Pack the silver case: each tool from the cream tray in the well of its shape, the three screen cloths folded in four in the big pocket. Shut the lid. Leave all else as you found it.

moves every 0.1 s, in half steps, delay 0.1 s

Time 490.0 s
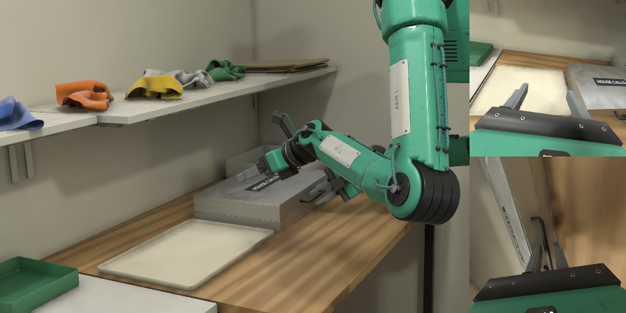C512 R547637713428557539551582473024e670586654 L502599634431547555562500579080e571580518

R502498501
R504496499
R508494496
R515488493
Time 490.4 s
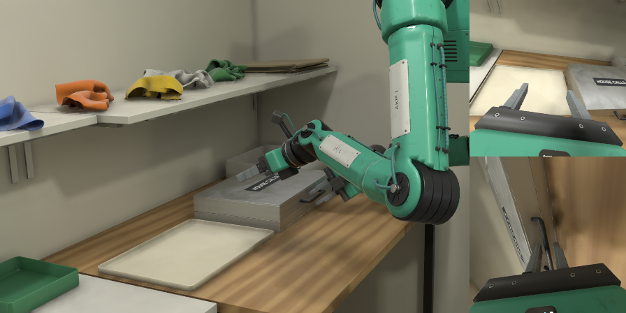C512 R548637713428558539551582472024e670586654 L502599635431547555562500579080e571580518

R521482488
R528478487
R530474487499500502511
R531466492e534484493
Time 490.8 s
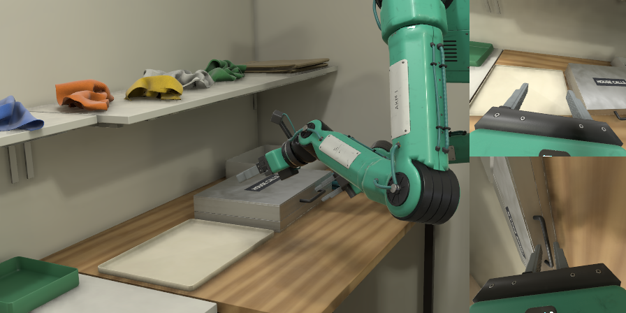C512 R552633710428558539551582472024e675584652 L502599635431547555562500579080e571580518

R531460496502500501525e535484497
R534454501e537484503
R532448505500500500516e536486506
R531444507e535486510
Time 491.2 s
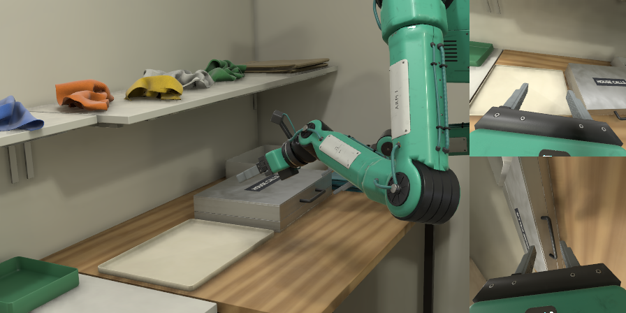C512 R560622710428557539550582473066e684580652 L502599635431547555562500579080e571580518

R531446507500500500514e533484509
R527452507e529484508
R523458506e525486509
R516472503e517492506
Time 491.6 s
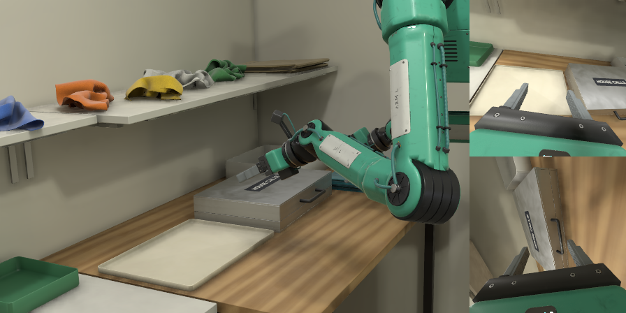C512 R565612712428558539550582472080e691576654 L502599635431547555562500579080e571579518

R510486501
R504494501
hold
hold
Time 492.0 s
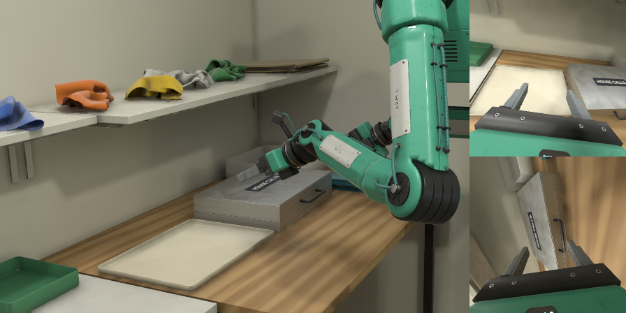C512 R566610712428557539550582472080e692576654 L502599635431547555562500579080e571580518

hold
hold
hold
R500502500
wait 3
